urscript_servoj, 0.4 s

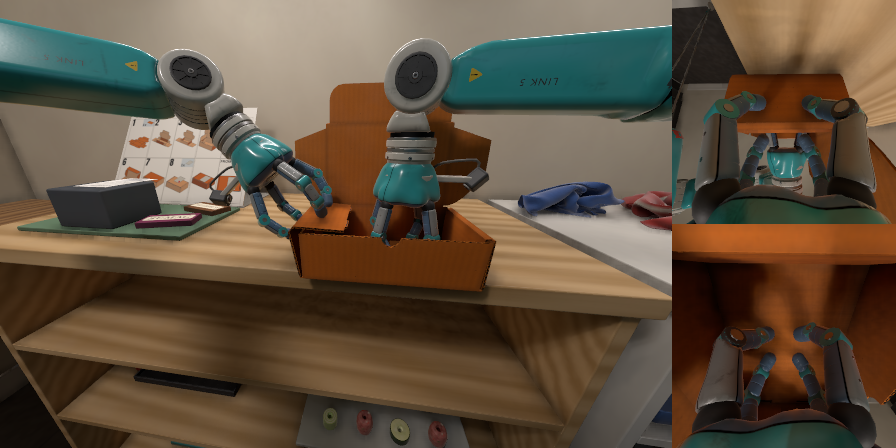R joints 82 30 -67 88 -99 92 120, 477 -58 15, 1 1 -100, -68 73 0, 33, tips 0 -23 123, 23 0 123, 0 23 123, -22 0 123. L joints 79 55 -72 100 -67 51 93, 477 73 66, -2 -67 -74, 74 50 -46, 56, tips 0 35 123, 35 0 123, 0 -35 123, -35 0 123. Torso joints 331. Base. Camera 170 8 162, 94 8 -33, 9 -100 0
servoj([1.4231, 0.5174, -1.1671, 1.5358, -1.7257, 1.6123, 2.0911]) # right
rq_move(189) # right
set_thumb([0.000, -0.023, 0.123]) # right
set_index([0.023, 0.000, 0.123]) # right
set_middle([0.000, 0.023, 0.123]) # right
set_ring([-0.022, 0.000, 0.123]) # right
servoj([1.3715, 0.9591, -1.2541, 1.7478, -1.1612, 0.8831, 1.6235]) # left
rq_move(141) # left
set_thumb([0.000, 0.035, 0.123]) # left
set_index([0.035, 0.000, 0.123]) # left
set_middle([0.000, -0.035, 0.123]) # left
set_ring([-0.035, 0.000, 0.123]) # left
set_torso([0.331])
set_base([0.000, 0.000, 0.0000])

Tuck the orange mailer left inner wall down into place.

servoj([1.4120, 0.5146, -1.1741, 1.5309, -1.7318, 1.6014, 2.0865]) # right
rq_move(186) # right
set_thumb([0.000, -0.023, 0.124]) # right
set_index([0.024, 0.000, 0.125]) # right
set_ring([-0.024, 0.000, 0.123]) # right
servoj([1.4723, 0.9083, -1.3263, 1.7308, -1.2387, 0.9476, 1.7497]) # left
rq_move(143) # left
set_thumb([0.000, 0.034, 0.123]) # left
set_index([0.034, 0.000, 0.123]) # left
